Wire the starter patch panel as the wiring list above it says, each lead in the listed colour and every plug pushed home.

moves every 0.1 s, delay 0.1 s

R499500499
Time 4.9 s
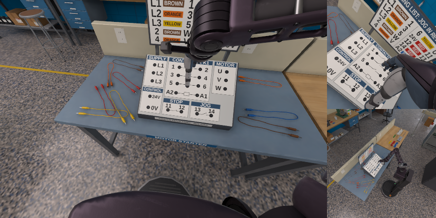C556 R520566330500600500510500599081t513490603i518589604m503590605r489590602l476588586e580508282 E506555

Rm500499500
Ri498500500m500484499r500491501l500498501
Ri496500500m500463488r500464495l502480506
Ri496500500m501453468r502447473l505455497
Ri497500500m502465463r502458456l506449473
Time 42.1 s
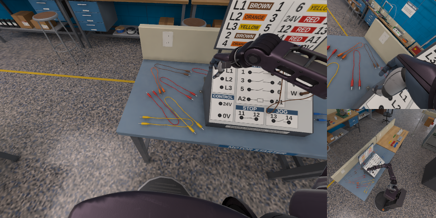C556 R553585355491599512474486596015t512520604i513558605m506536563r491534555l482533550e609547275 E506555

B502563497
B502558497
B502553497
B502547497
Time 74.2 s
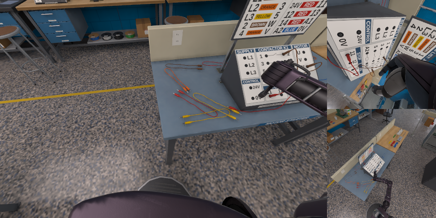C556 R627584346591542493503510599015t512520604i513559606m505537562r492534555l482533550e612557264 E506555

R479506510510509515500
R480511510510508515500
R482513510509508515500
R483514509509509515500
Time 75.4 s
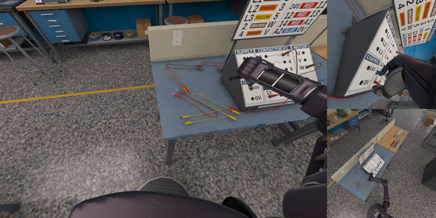C556 R606605357547587488549485586015t512520604i513559606m505537562r492534555l482533550e601556280 E506555

R488520505508513512500
R490517505509514511500
R489521504509514512500e490499511
R490522505509514512500
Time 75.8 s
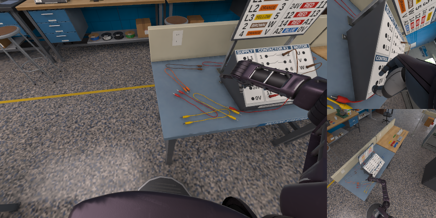C556 R601613360530595491567486573015t512520604i513559606m505537562r492534555l482533550e597553285 E506555

R490520505509513512500
R489522504509513512500
R490522504509514511500
R491523503508514511500
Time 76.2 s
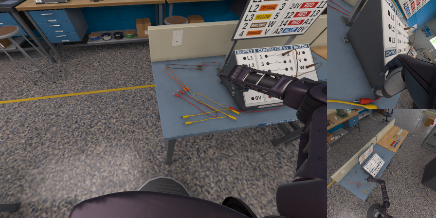C556 R597623362512599499582491557015t512520604i513559606m505537562r492534555l482533550e593556288 E506555

R492523502508513511500
R493524502508511510500
R495523501506509508500
R497514500504505504500
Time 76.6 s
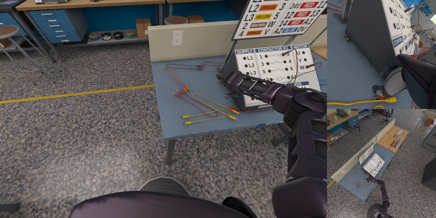C556 R594633364498600508591498541015t512520604i513559606m505537562r492534555l482533550e591563289 E506555

R498505499
hold
R499499499
hold
R500497496499496499500
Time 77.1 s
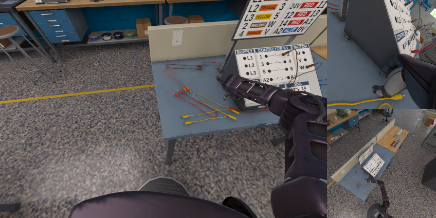C556 R593635364496599511592500538015t512520604i513559606m505537562r492534555l482533550e590565289 E506555

R502494490497489497500
R504491485495483496500e518486486
R504490483495481496500
R503490483495481496500
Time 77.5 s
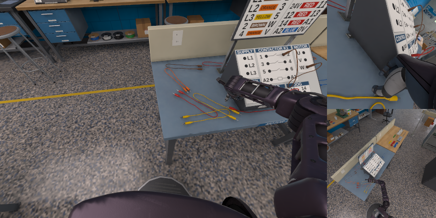C556 R595634361498600507587498550015t512520604i513559606m505537562r492534555l482533550e595562286 E506555

R503490483495481496500
R503490483495481495500
R504491482495482495500
R503495483495481496500
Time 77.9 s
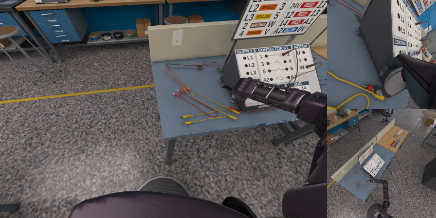C556 R596630354504600500570498571015t512520604i513559606m505537562r492534555l482533550e602558279 E506555

R503502485495481496500
R501510489496483496500
R500517493496486497500
R499516497497490498500
